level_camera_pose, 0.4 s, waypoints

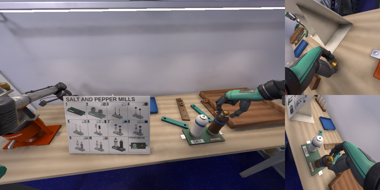R 376 330 296, 2 100 -1, -67 2 74, 28, tips 15 25 124, 24 68 125, 6 68 125, -10 41 62, -21 39 56. L -411 494 409, 0 100 0, -90 0 43, 16, tips 16 -30 124, 23 -62 125, 5 -59 125, -10 -43 56, -22 -42 51. Base. Camera 509, -1 60 80, 100 2 0
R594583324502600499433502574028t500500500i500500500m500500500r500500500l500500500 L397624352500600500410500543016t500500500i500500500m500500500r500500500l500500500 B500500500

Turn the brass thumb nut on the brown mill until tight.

R594583324502600499400502494028t499500500r500500503l500500503 L397624352500600500410500543001t501490497i499508497m501504498
